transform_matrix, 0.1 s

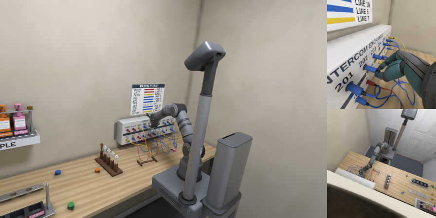R 652 -207 188, 64 -1 -77, -2 -100 0, 0, tips 12 31 104, 15 45 106, 5 37 57. Base. Camera -483 806 777, 69 -68 -26, -68 -73 11
matrix: 0.767 -0.016 0.641 0.652 -0.011 -1.000 -0.011 -0.207 0.641 0.002 -0.768 0.188; gripper: 0.000; thumb: 0.012 0.031 0.104; index: 0.015 0.045 0.106; middle: 0.005 0.037 0.057
base: 0.000 0.000 0.000

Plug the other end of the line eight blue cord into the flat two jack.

matrix: 0.765 -0.011 0.644 0.666 -0.008 -1.000 -0.007 -0.207 0.644 0.000 -0.765 0.188; thumb: 0.014 0.046 0.099; index: 0.017 0.029 0.099; middle: 0.005 0.037 0.055
